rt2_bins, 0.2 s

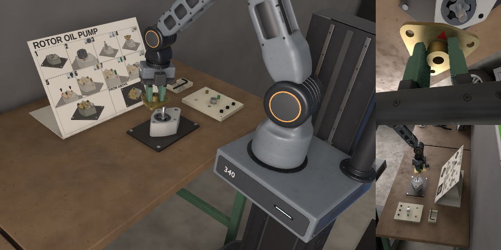R 156 -394 149, 0 0 -100, -91 42 -1, 26. Base. Camera 832 405 737, -61 -58 -55, -74 66 11

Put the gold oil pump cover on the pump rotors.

0 107 128 120 127 127 59 255 128 128 128
